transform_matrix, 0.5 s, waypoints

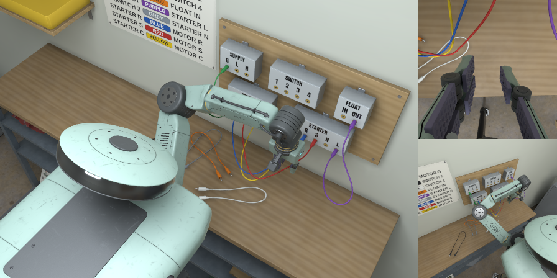R 560 -205 298, 24 1 -97, -4 -100 -2, 31. Base. Camera -238 -488 1410, 52 37 -77, 56 -83 -1
matrix: 0.970 -0.038 0.240 0.560 -0.042 -0.999 0.008 -0.205 0.239 -0.018 -0.971 0.298; gripper: 0.031
base: 0.000 0.000 0.000

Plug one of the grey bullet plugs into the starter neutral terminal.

matrix: 0.758 -0.632 0.164 0.479 -0.642 -0.767 0.010 -0.148 0.119 -0.113 -0.986 0.278; gripper: 0.043
